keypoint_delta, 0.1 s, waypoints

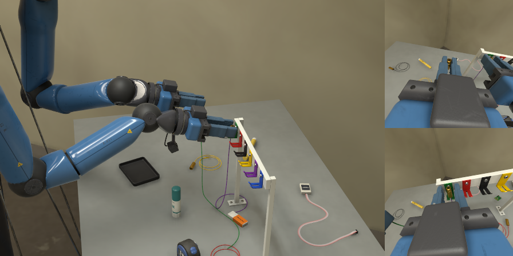R 100 804 1305, 95 26 19, 20 0 -98, 28. L 23 793 1427, 95 26 20, 20 0 -98, 10. Base. Camera 1929, 0 52 85, 100 0 0

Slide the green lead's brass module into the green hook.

R500500499504502476493502529 L500500500498500509502500489 B500500500
